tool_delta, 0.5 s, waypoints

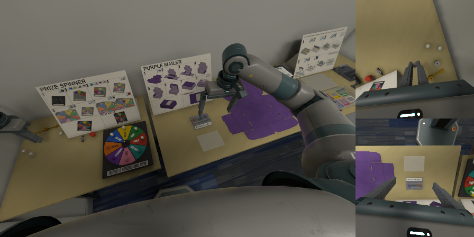R 172 498 371, 0 100 0, -99 0 -17, 128. L -723 639 292, 0 100 1, -100 0 -2, 14. Base. Camera 1517, 0 83 55, 100 0 0

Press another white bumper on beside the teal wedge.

R500500500 L517312484500501502486 B500500500
